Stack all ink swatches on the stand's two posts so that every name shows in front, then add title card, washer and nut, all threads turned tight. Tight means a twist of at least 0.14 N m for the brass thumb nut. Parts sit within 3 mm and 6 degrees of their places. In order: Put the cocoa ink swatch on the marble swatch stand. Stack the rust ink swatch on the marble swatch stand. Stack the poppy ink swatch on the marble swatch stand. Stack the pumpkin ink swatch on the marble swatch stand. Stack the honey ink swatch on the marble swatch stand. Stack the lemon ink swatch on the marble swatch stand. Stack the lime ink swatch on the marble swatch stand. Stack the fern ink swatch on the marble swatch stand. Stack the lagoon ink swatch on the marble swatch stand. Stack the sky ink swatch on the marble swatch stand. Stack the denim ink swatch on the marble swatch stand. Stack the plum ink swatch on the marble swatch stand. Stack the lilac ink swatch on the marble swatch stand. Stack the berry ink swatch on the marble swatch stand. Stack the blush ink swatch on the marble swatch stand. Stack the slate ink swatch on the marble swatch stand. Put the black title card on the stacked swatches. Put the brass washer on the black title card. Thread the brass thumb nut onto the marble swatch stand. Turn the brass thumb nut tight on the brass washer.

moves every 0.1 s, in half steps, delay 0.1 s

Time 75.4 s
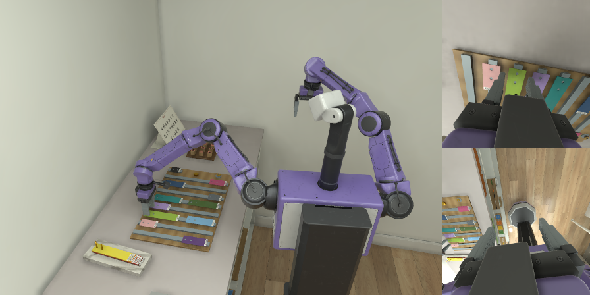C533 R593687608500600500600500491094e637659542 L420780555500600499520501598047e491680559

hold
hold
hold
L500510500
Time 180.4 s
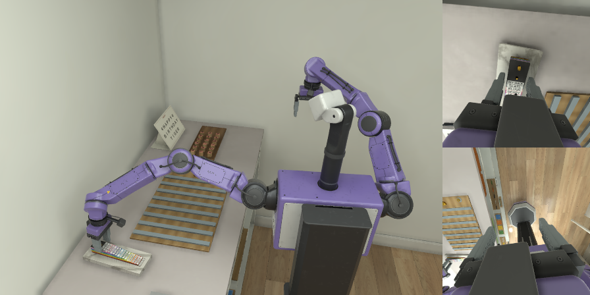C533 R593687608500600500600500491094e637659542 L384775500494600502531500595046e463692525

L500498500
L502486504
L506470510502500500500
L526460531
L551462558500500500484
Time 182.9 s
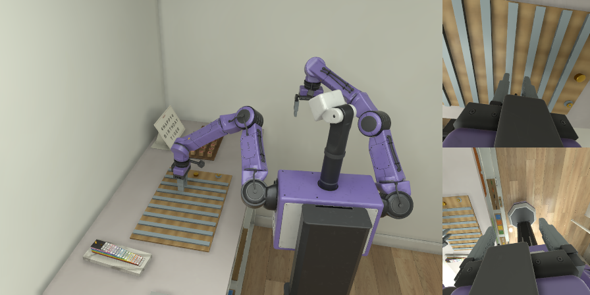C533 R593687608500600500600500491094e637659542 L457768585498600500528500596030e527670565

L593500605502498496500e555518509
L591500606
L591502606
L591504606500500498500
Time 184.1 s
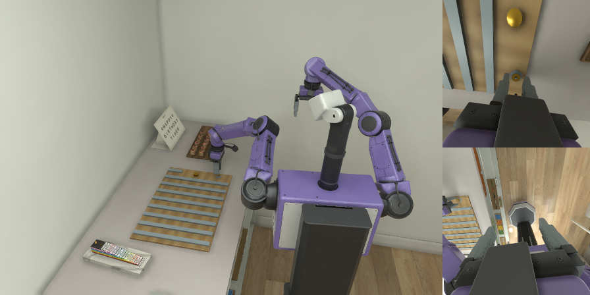C533 R593687608500600500600500491094e637659542 L495779629500600500526500597030e543685573

hold
hold
hold
L500508500
L500514500
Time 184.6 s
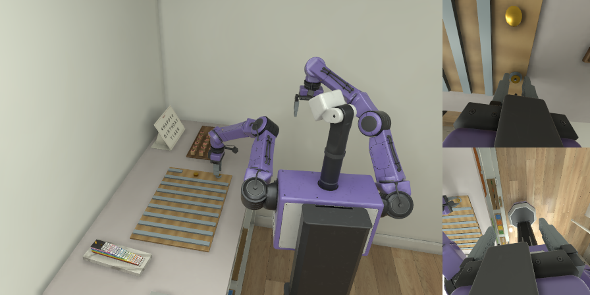C533 R593687608500600500600500491094e637659542 L495781629500600500526500597030e543685573

L500520500
L498520500
hold
hold
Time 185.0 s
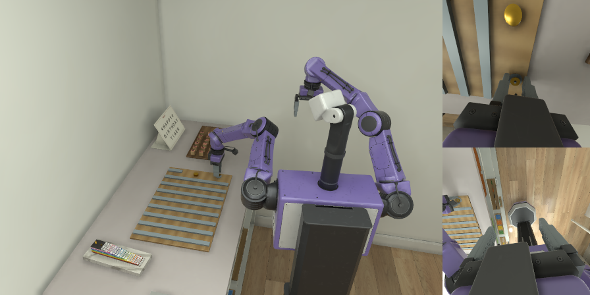C533 R593687608500600500600500491094e637659542 L495783629500600500526500597030e543687574

hold
L502500498500500500486
hold
hold
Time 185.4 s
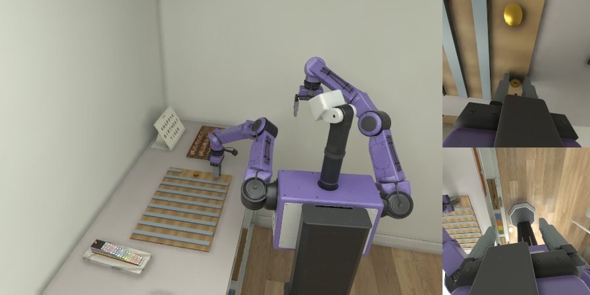C533 R593687608500600500600500491094e637659542 L495784629500600500526500597025e542687574

L500500500
L500496500
L498478500500500500494
L496454496e507478488
L481426479e507460480
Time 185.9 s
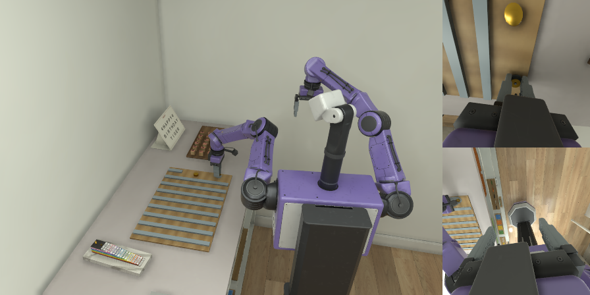C533 R593687608500600500600500491094e637659542 L495784629500600500526500597021e542687574

L462412456e503446472
L436424431500502500500e491444472
L417450412
L407478401
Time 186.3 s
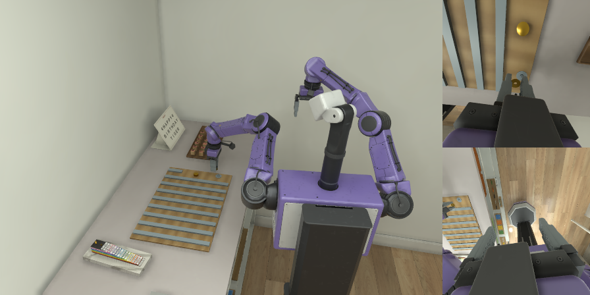C533 R593687608500600500600500491094e637659542 L489770623500600501526499597021e543679570

L403494397498500502500
L403500395e457478490
L403500395500502504500e454484492
L405500395e446486493
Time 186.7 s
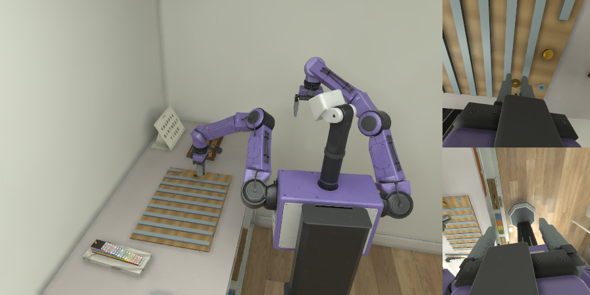C533 R593687608500600500600500491094e637659542 L473768606500600501527500596021e536673567

L403500395e439486491
L403500395e433488489
L403500397500502502500e429492488
L403500397
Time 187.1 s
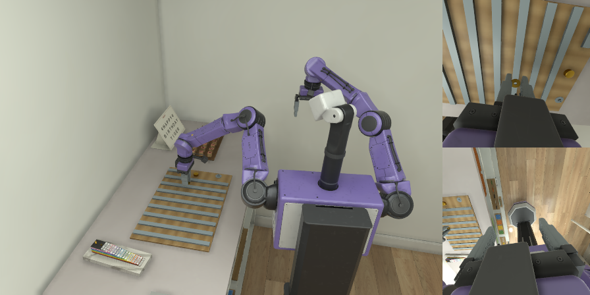C533 R593687608500600500600500491094e637659542 L459768590499600501527499596021e526670566

L403500395500502504500
L403500395
L403500395
L403500395498502504500e417510474
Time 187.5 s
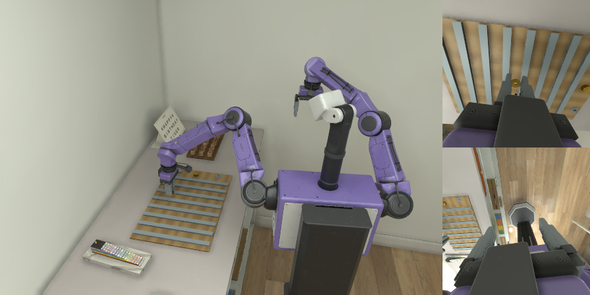C533 R593687608500600500600500491094e637659542 L442768573498600502529499596021e512669562

L401498397e416514470
L403498397500502504500e416518466
L403500397e414520458
L403500395e415524452
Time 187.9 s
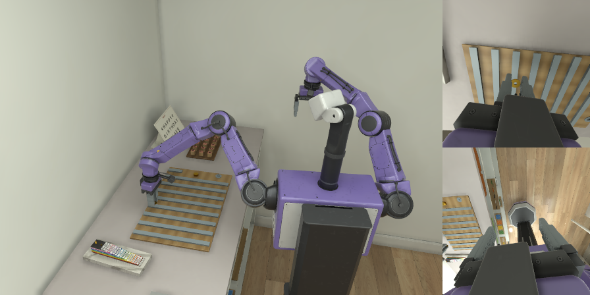C533 R593687608500600500600500491094e637659542 L423768553497600501529500596021e498671557

L403500395500502504500
L403500395
L403500397
L403498397
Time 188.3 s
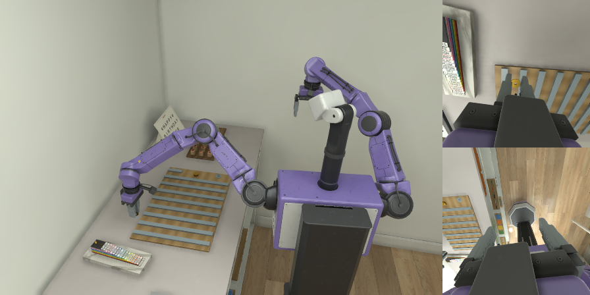C533 R593687608500600500600500491094e637659542 L407768535496600502530499595021e483675547

L401498397500502504500
L401498397
L403500399
L413504408
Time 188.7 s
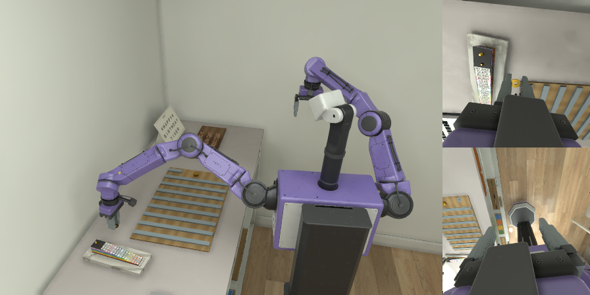C533 R593687608500600500600500491094e637659542 L392768519495600502531499595021e469683534

L428508426e452584428
L456514454e470568459
L479518481e483544485
L494514496
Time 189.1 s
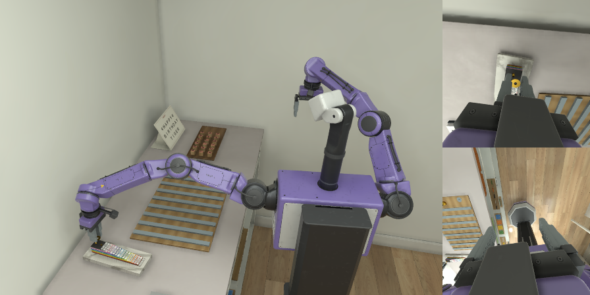C533 R593686607500600500600500491094e637659542 L377769503495600502531500595021e460697521

hold
hold
hold
hold
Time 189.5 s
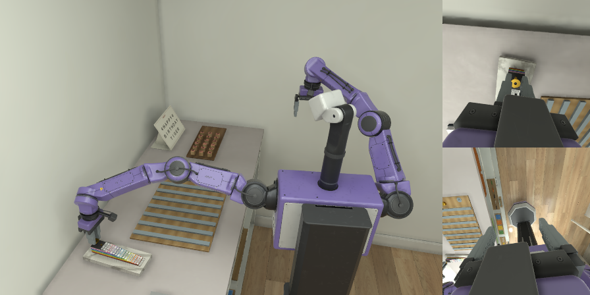C533 R593687608500600500600500491094e637659542 L376771503494600502531500595021e460699521

hold
L498502502
L494506504
L494510502
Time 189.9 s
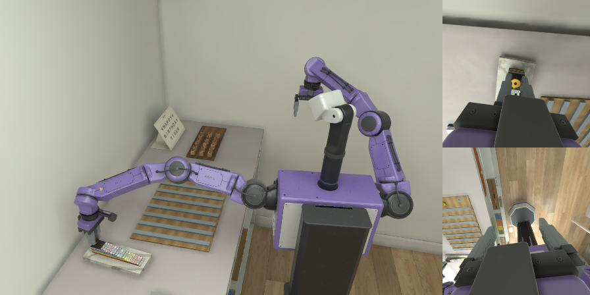C533 R593687608500600500600500491094e637659542 L376771503494600502531500595021e460699521

L496510502
L500508500
L502510500
L502510500
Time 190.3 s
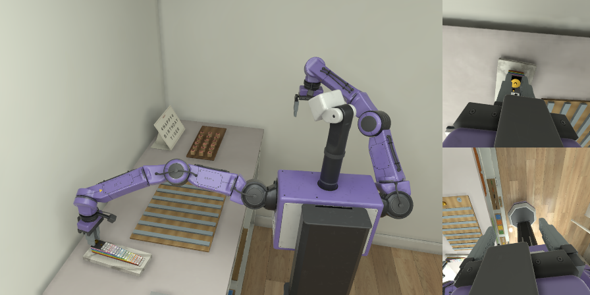C533 R593687607500600500600500491094e637659542 L375773503494600502531500595021e459701520

L500510500
L496506500
hold
L496500500
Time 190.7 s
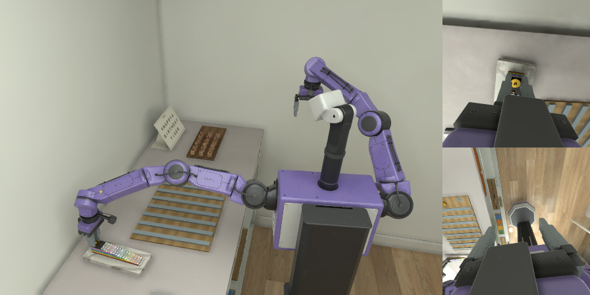C533 R593687608500600500600500491094e637659542 L375775503494600502531500595021e459702520

L496500500498500494500
L500500500495500488500
L502502500495502488500
hold
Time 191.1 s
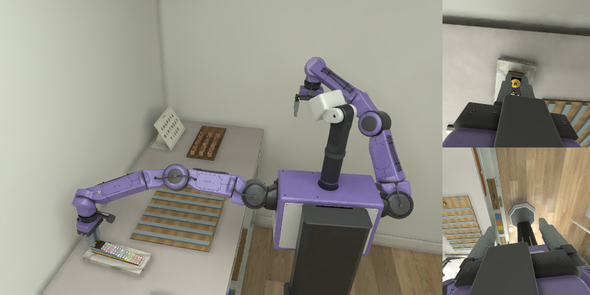C533 R593687608500600500600500491094e637659542 L375775503497600501531500595021e458705517

L502502500500500498500
hold
hold
L500498500500500500513
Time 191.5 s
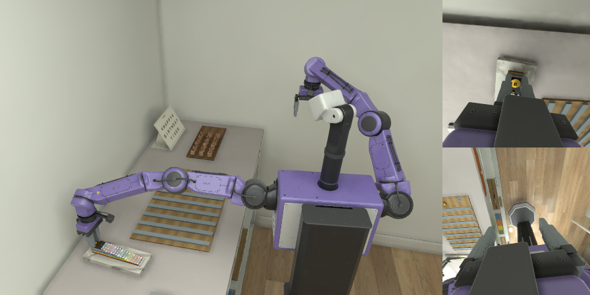C533 R593687608500600500600500491094e637659542 L376775503500600500531500595021e458707516

hold
hold
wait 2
L504484504
L508468510
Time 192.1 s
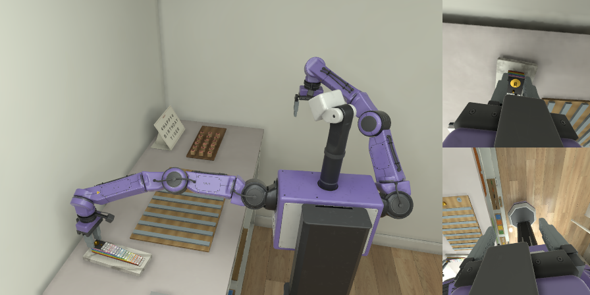C533 R593687608500600500600500491094e637659542 L376775503500600500531500595034e458707516

L526460535
L547464564e534420584
L569478595
L580490610
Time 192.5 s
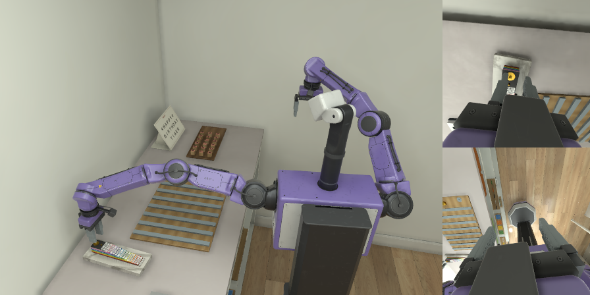C533 R593686607500600500600500491094e637659542 L378770506500600500531500595034e460699523

L584498614500498498500
L584500614
L584500612
L584498612e572462574
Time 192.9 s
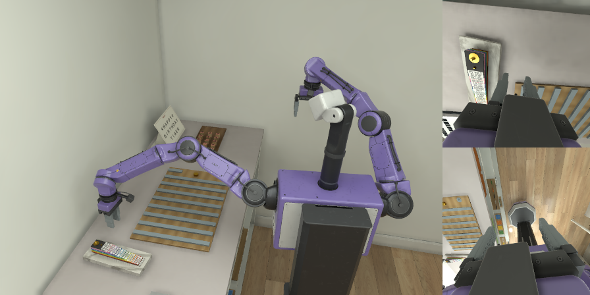C533 R593687608500600500600500491094e637659542 L392768526500600500531500595034e471686540

L584498612500498500500e574470570
L582498614e575476564
L582500614e573478556
L582500612500498498500e573482550
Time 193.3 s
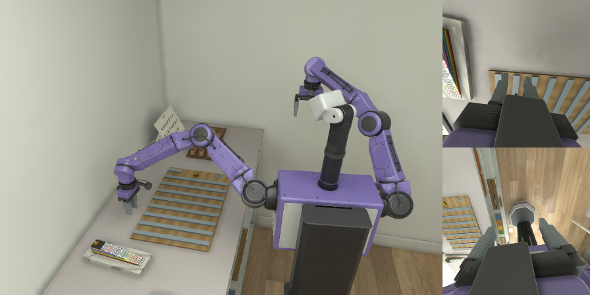C533 R593687608500600500600500491094e637659542 L404768543499600500530500595034e483680553

L582500610e572486546
L582498610502498498500e572490542
L582498612
L582498612502498500500
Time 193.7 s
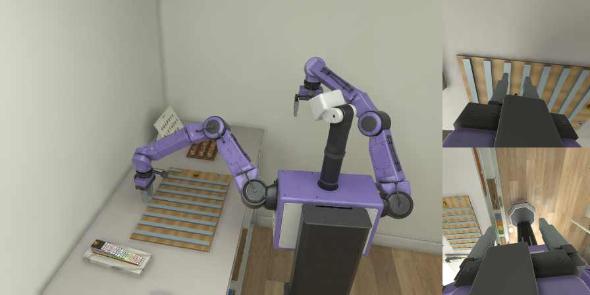C533 R593687607500600500600500491094e637659542 L420769565500600500529500596034e496678561

L582500612500498500500
L582500612
L582500612500498498500e561510527
L582498612e557514525
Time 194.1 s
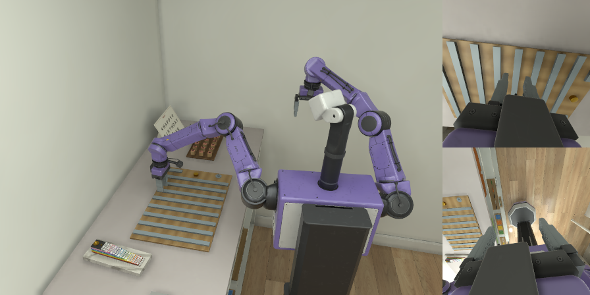C533 R593687608500600500600500491094e637659542 L434768584499600500528500596034e508677567

L582500612e553516523
L582500612500498500500e549516520
L580502610e543520518
L580504610e537524518
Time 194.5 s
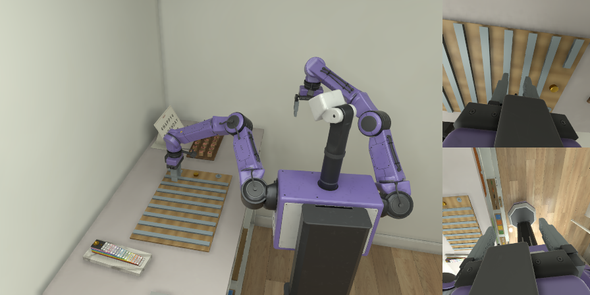C533 R593687608500600500600500491094e637659542 L448768603500600500527500596034e517680571

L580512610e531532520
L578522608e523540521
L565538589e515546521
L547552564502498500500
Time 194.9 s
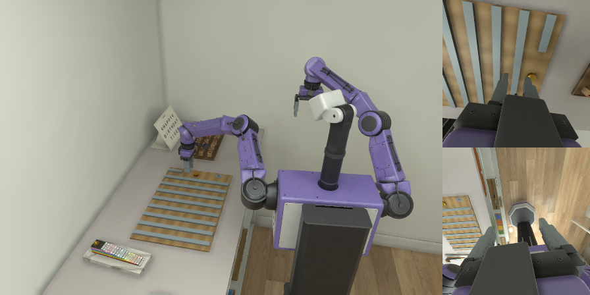C533 R593687608500600500600500491094e637659542 L459770620500600499526501596034e523685574

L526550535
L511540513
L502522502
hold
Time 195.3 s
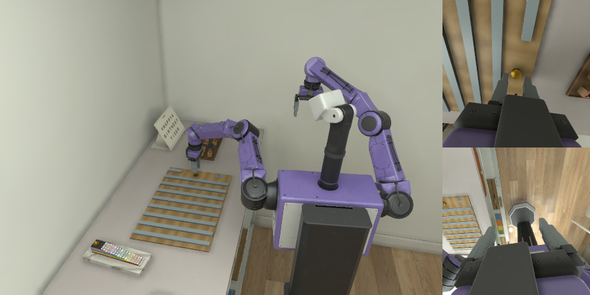C533 R593687608500600500600500491094e637659542 L467778631500600500525500597034e524692577

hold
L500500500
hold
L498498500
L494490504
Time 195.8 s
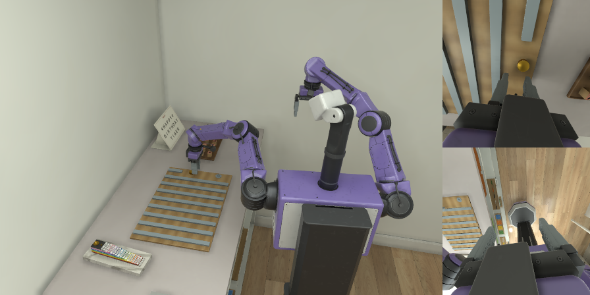C533 R593687608500600500600500491094e637659542 L467780630500600500525500597034e524692577

L487478511
L475480521
L463492530
L467510526
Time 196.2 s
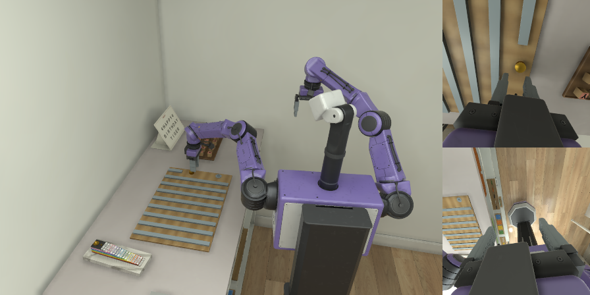C533 R593687607500600500600500491094e637659542 L465777633500600500526500597034e521692577

L479520517
L492518506
hold
hold
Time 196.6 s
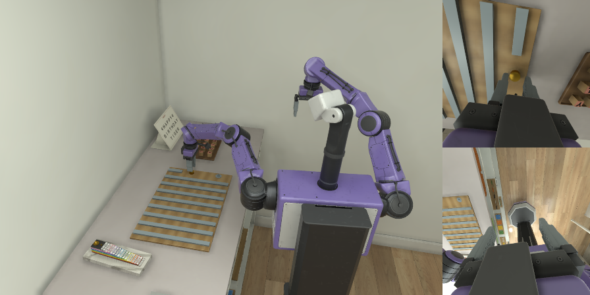C533 R593687608500600500600500491094e637659542 L461780636500600500525500597034e516697577

hold
hold
L500508496
L502516494
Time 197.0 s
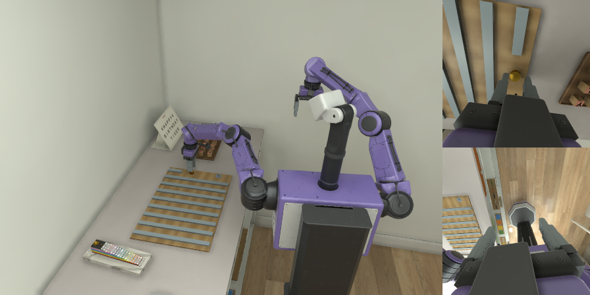C533 R593687608500600500600500491094e637659542 L461780635500600500525500597034e515697577

L502522494
L502522498
L500520500
L500516500
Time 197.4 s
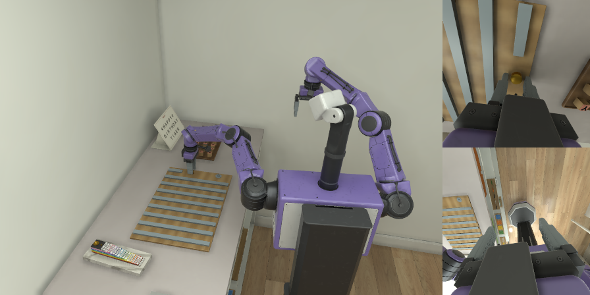C533 R593687608500600500600500491094e637659542 L461783635500600500525500597034e516698578

hold
L500504500
hold
L500500500500500500486
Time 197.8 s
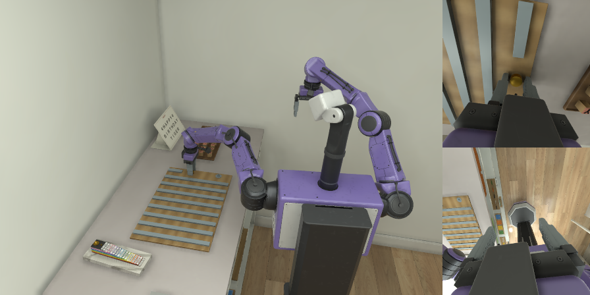C533 R593687608500600500600500491094e637659542 L461785635500600500525500597034e515699578

hold
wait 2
L500496500500500500493
L500478498500500500504
L498454496e508476496
